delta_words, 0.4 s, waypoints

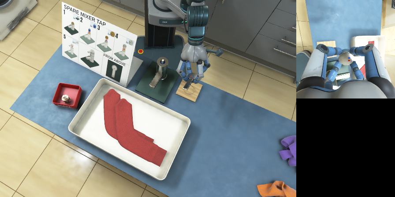R 193 840 458, 7 89 -46, -96 -7 -28, 40, tips 0 -28 156, 30 0 157, 0 30 157, -28 0 157. Base. Camera 1057, 0 92 39, 100 0 0

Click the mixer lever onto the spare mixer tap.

R left 104 down 6 away 95 tipaway 20 tipleft 3 close 15t500525487i460501476m501459474r539501476 B500500500
